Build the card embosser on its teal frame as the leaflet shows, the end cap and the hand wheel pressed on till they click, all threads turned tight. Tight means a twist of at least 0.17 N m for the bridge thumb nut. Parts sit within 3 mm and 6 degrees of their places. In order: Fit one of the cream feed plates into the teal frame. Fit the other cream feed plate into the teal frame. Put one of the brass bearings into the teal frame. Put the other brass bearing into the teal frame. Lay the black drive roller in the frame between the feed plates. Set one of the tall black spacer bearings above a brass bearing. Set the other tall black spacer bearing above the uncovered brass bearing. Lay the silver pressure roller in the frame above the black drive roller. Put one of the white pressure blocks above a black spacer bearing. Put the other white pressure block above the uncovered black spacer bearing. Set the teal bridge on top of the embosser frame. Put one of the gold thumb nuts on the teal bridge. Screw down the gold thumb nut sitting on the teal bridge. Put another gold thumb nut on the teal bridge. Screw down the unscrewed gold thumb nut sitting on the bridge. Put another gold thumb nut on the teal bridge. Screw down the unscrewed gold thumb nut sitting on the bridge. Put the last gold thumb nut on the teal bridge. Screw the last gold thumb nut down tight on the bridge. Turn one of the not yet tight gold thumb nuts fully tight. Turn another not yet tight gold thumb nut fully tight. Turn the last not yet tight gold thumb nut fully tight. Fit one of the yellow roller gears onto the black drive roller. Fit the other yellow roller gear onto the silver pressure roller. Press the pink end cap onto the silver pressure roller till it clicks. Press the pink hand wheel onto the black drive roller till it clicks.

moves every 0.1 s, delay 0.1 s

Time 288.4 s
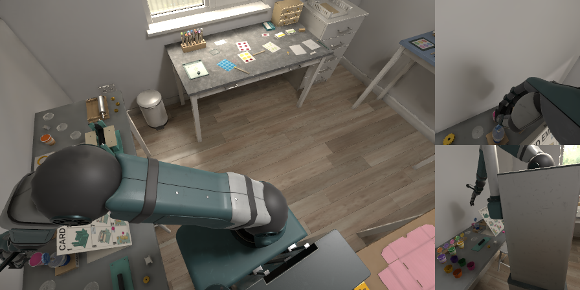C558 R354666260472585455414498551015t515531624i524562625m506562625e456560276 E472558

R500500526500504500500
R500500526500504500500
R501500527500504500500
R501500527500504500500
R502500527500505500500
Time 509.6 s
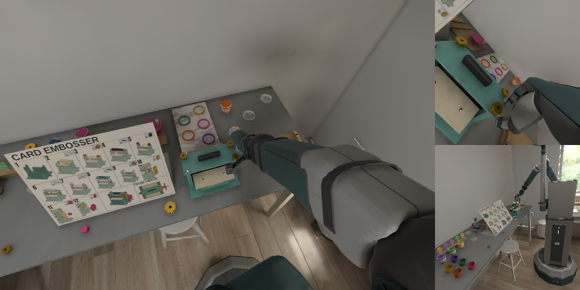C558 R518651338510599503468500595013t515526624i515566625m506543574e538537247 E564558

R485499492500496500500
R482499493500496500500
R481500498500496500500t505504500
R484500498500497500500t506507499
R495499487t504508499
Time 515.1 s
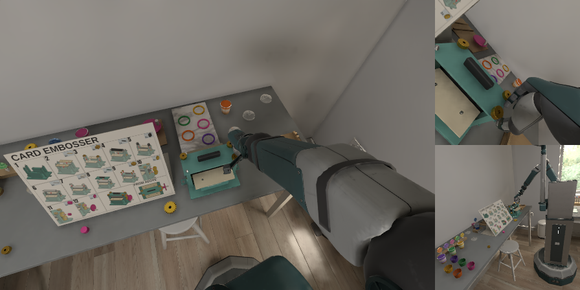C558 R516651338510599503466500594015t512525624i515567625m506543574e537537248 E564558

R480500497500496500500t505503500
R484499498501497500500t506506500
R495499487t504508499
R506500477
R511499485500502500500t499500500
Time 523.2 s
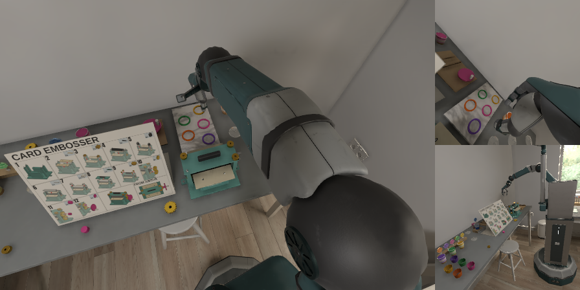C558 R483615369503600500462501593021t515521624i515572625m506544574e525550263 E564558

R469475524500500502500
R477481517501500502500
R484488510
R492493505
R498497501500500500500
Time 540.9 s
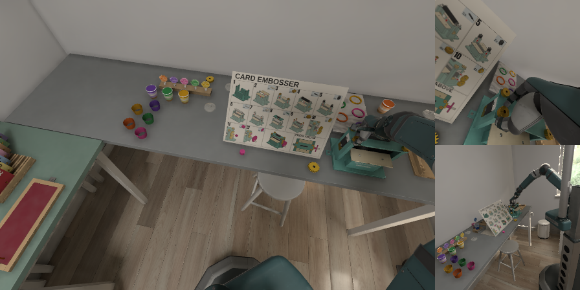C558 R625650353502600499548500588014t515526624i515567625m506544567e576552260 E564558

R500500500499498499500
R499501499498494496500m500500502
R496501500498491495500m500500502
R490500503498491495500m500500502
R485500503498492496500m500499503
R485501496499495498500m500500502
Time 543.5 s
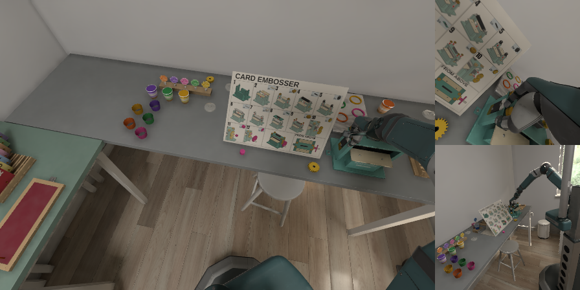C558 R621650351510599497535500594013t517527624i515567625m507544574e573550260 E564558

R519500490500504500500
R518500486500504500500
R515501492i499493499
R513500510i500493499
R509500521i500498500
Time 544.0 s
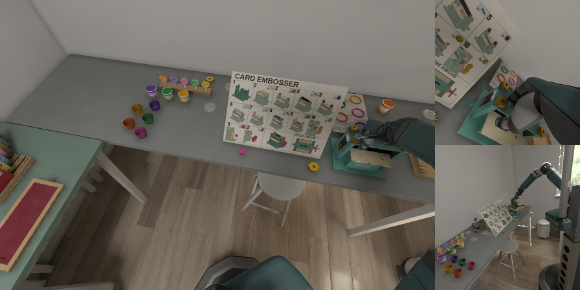C558 R628651348510599496540499592014t515527624i515568626m507544574e576551258 E564558

R498501516500498500500
R488500507500497500500i500501500
R482499504500497500500i500501500
R482499508500497500500t504500500
R484500512500497500500t506503500
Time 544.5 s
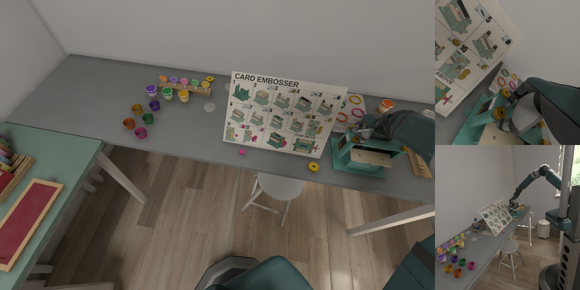C558 R625651355510599496536500593018t510522625i515567625m507544574e575554262 E564558

R486500507500498500500t506507499
R487500490t504508499
R491499478t500503500
R502498483500502500500t499500500
R512500493500503500500t498499500
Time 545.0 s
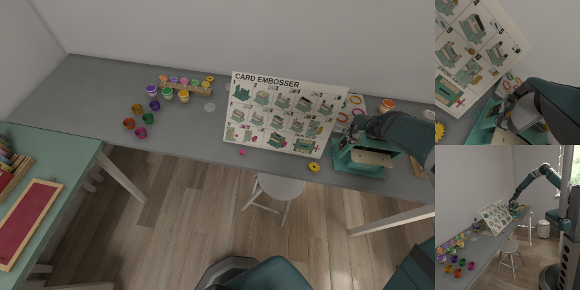C558 R620650352510599497534500594012t517528624i515567625m507544574e573551260 E564558

R517502496500503500500
R520501491500504500500t499499500
R519501485
R515501491499503500500i500493499
R513500510500501500500i500494499
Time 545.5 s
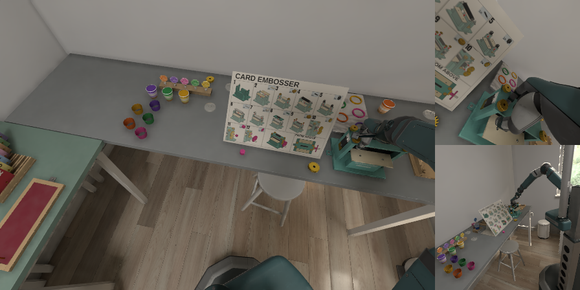C558 R627651348510599496539500592015t515526624i515570626m507544574e576551258 E564558

R509500522i500498500
R498501516500498500500i500501500
R488499507500497500500i500501500
R482499504500497500500
R482500508500497500500t503501500
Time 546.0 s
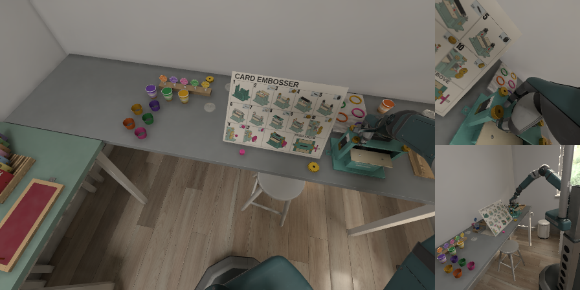C558 R628651354510599496538500592015t512525624i515567625m507544574e577554262 E564558

R484500512500497500500t505504500
R486500507500498500500t506507500
R487500490t504508499
R492500478t501503499
R502498483500502500500t499500500
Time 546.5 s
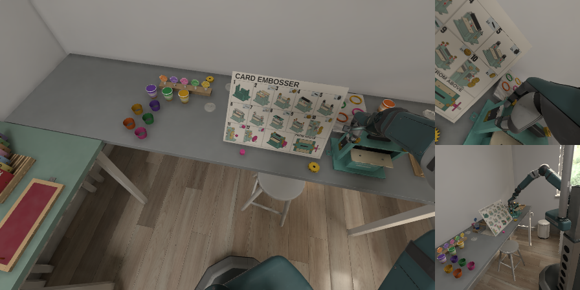C558 R620651355510599496534500594013t517527625i515567625m507544574e574552261 E564558

R512500493500503500500t498498500
R517501496500503500500
R519501491500503500500
R518501485500504500500
R516501491i500493499
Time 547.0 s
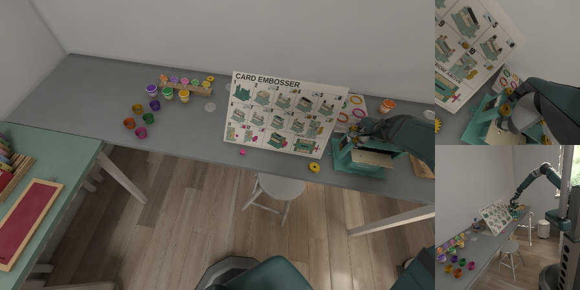C558 R626650349510599496539499592017t515526624i515573626m507544574e575550258 E564558

R513500510i500493499
R509500522i500498500
R498500516499498500500
R488499506500497500500i500501500
R482499504500497500500
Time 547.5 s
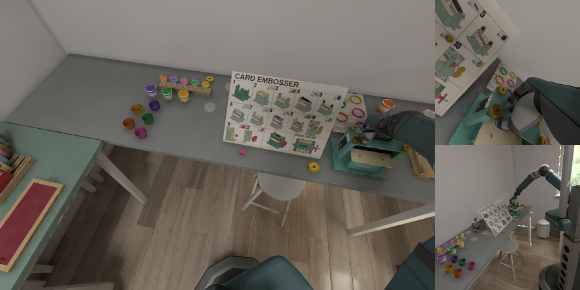C558 R630651353510599496539500592014t515526624i515566625m507544574e577554261 E564558

R482500508500497500500
R484500512500497500500t505503500
R487500507t506506500
R487500490t504508499
R491500479t500503500
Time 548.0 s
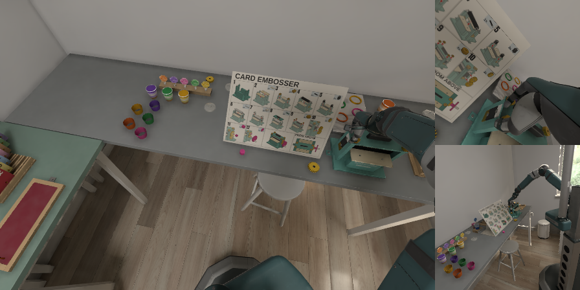C558 R622651356510599496534500594016t516525625i515567625m507544574e574554262 E564558

R502498484500502500500t499500500
R512500493500503500500t498499500
R517501495500503500500t499499500
R519501490500503500500
R518501485500504500500
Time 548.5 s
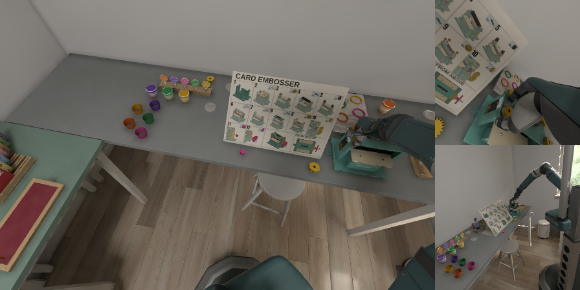C558 R623650350510599497537499593015t515527624i516570626m507544574e574550258 E564558

R515501492i500493499
R514500510i500493499
R509500521499499500500i500498500
R498501516499498500500
R490499505500498500500i500501500
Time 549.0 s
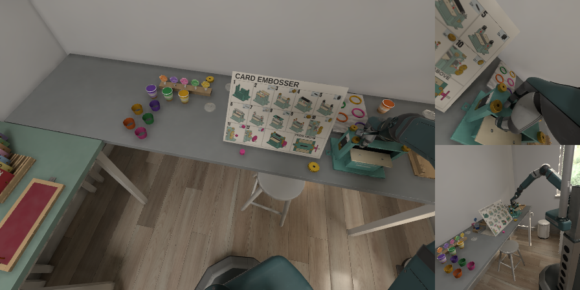C558 R630651353510599495539500592013t515526624i515566625m507544574e577554261 E564558

R492499500
hold
Rt503501500
Rt504502500
R496500501
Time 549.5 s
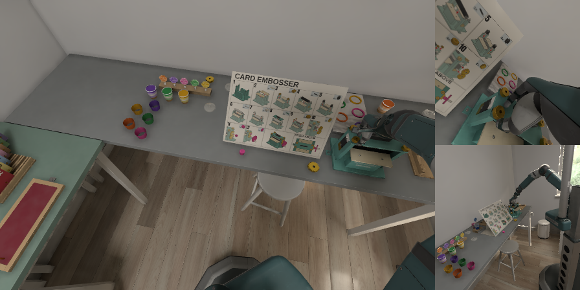C558 R628651353510599496538500593015t513525625i515567625m507544574e576554261 E564558

R490500505500498500500t505503500
R485500509500497500500
R484500512501497500500t506505499
R487500506501498500500t505508498
R488500489
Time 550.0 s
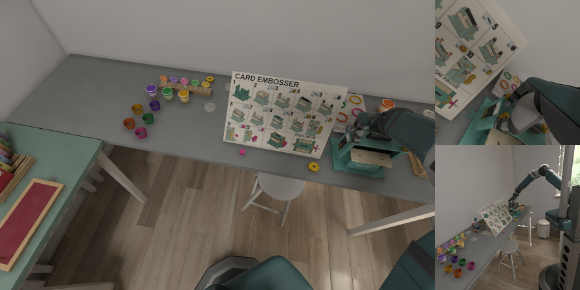C558 R623650356510599496535500594017t517523625i515567625m507544574e575554263 E564558

R491499478500500500500t499501500
R502499483500502500500t497498501
R513500493500503500500
R517501496500503500500
R519501490499503500500i499499500
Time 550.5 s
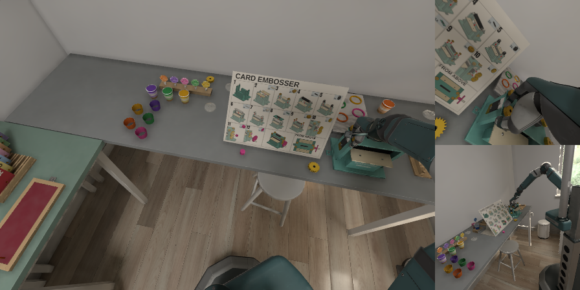C558 R622650351510599497536499593014t516527624i516568625m507544574e574550259 E564558

R518501485499504501500
R515501492i500492499
R513500510500501500500
R508500522500499500500i500498500
R498501516500498500500i500501500
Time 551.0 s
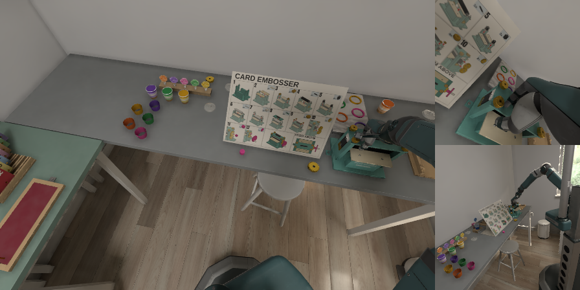C558 R630650351510599496540500592014t515526625i515566625m507544574e578554261 E564558

R488500507501498500500
R483499504501497500500
R482499508500497500500
R484500512500497500500t505503499
R487500507500497500500t505506499
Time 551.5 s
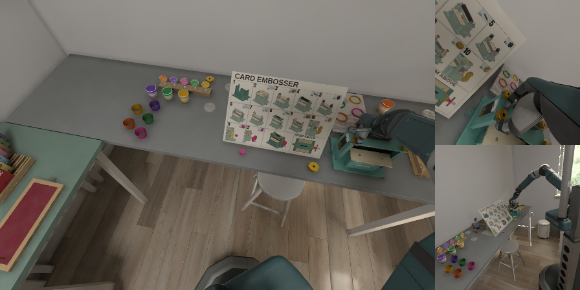C558 R625651355510599496536500593019t512521625i515567625m507544574e575554262 E564558

R487500490500499500500t504507499
R491499478t501503500
R502498483501502500500t499500500
R512500493500503500500
R517502496499503500500
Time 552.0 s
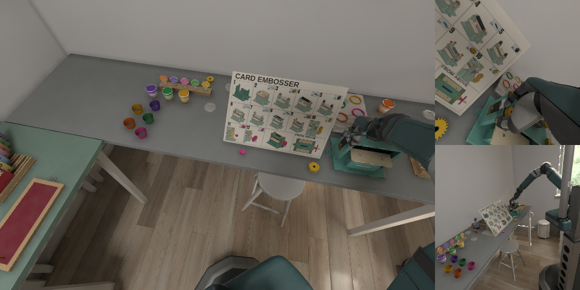C558 R621650351510599497535499594013t517527624i515567625m507544574e573550259 E564558

R519501490499503500500
R518501485500504500500
R515501491i500492499
R514500510i500492499
R509500522i500498500
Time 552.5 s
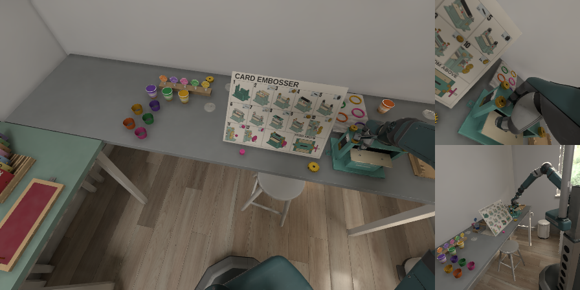C558 R628650348510599496540499592014t516527624i515569625m507544574e576551258 E564558

R498501516500498500500
R488500506500497500500i500501500
R482499504500497500500i500501500
R482499509500497500500
R484500512500497500500t504503500
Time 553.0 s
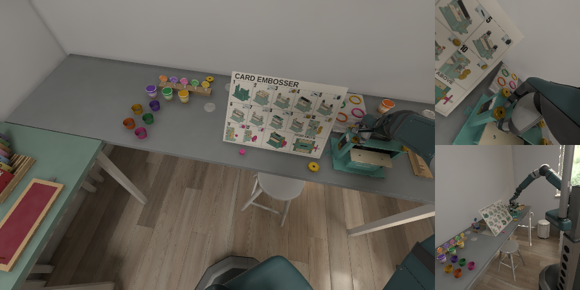C558 R626651354510599496537500593016t512524624i515567625m507544574e576554262 E564558

R486500506500498500500t505506500
R487500490t503507499
R492499479t501503500
R502499484500502500500t499500500
R512500493500503500500
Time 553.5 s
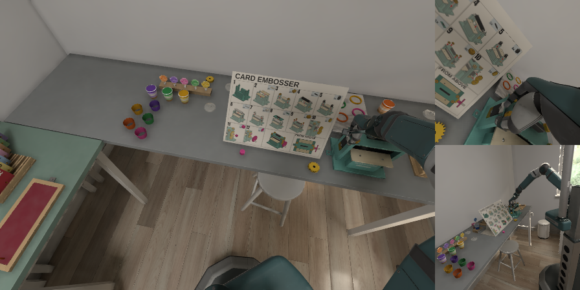C558 R620650352510599497534500594013t516527624i515567625m507544574e573551260 E564558

R517501495500503500500
R519501490500503500500
R518501485500504500500
R516501491i500493499
R513500510i500493499
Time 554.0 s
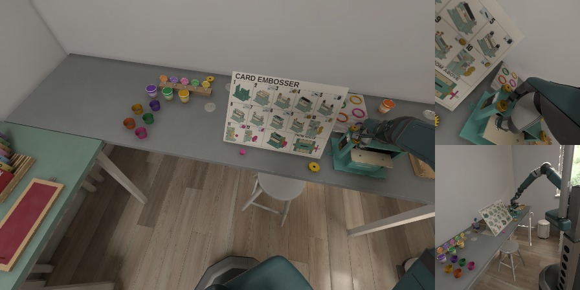C558 R627651347510599497540499592015t515527624i515570626m507544574e576550258 E564558

R509500522i500498500
R498500516499498500500
R488499506500497500500i500501500
R482499504500497500500
R482500509500497500500
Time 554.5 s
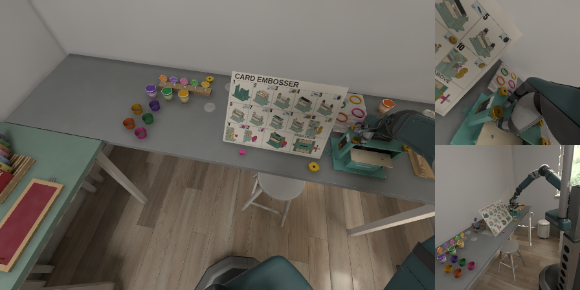C558 R628651353510599496538500593014t512526624i515567625m507544574e576554261 E564558

R485501512500497500500t504503500
R487500507t506506499
R487499490t504508499
R491499478t501503499
R502499483500502500500t499500500
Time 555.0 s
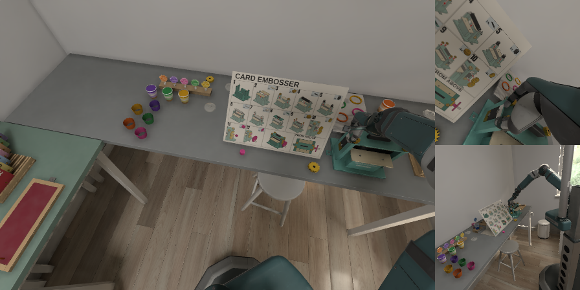C558 R621651354510599496534500594014t517527624i515567625m507544574e574552261 E564558

R512500493500503500500t498499500
R517502496500503500500
R520501490500503500500
R521501485500504500500
R520501490i498493499
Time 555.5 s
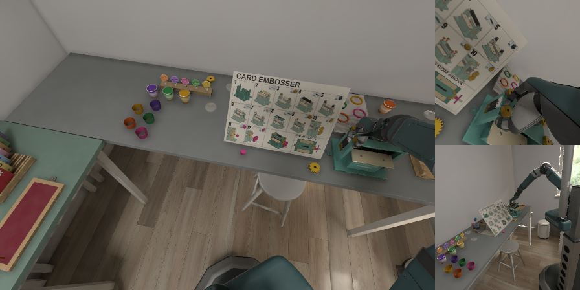C558 R625650349510599497538499593017t515527624i516573626m507544574e575550258 E564558

R515500508i500492499
R508500521i500498500
R497501516500498500500
R488499507500497500500
R483499504500497500500i500501500
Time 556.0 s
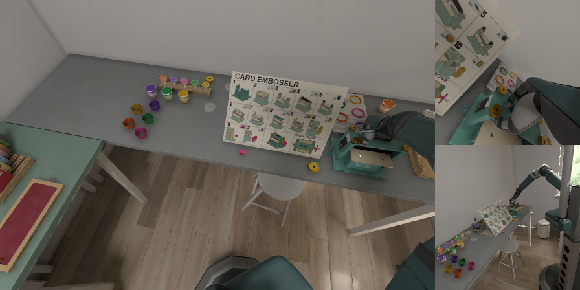C558 R629651353510599496539500592013t515526624i515567625m507544574e577554261 E564558

R483500508500497500500
R485500512500497500500t505503500
R486500507t505506500
R487500490t504507499
R491500479t501503500
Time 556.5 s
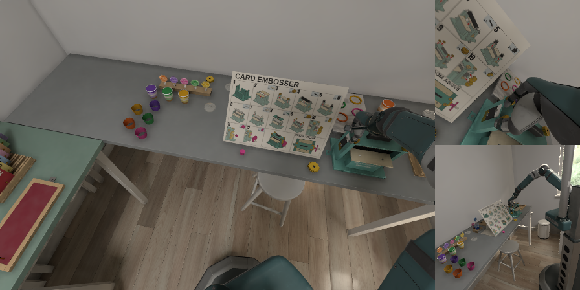C558 R622651356510599496534500594016t516524625i515567625m507544574e574554262 E564558

R502498484500502500500t499500500
R512500493500503500500
R517501495500503500500
R519501490500503500500i499499500
R520500485500504500500
